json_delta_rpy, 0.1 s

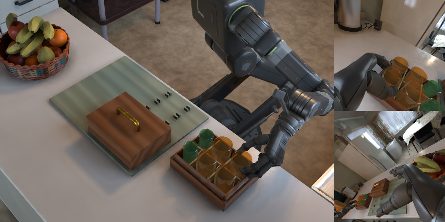R 454 -131 302, -14 97 -19, 99 14 -2, 96, tips 15 -12 123, 21 106 124, 4 106 125, -13 107 122, -28 104 102. L 357 637 86, 72 -33 -61, -41 -91 0, 49, tips 15 -15 124, 23 -78 125, 6 -79 125, -11 -42 56, -22 -42 51. Base. Camera 868 1167 1039, -31 -60 -73, -90 44 2

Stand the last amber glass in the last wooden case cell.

{"left": {"position": {"x": -0.2, "y": 0.2, "z": 0.7}, "grip": 0.50, "thumb": {"thumb_x": 0.0, "thumb_y": 5.0, "thumb_z": 0.5}, "index": {"index_x": 0.0, "index_y": -3.0, "index_z": 0.5}, "middle": {"middle_x": 0.0, "middle_y": -3.0, "middle_z": 0.5}}}
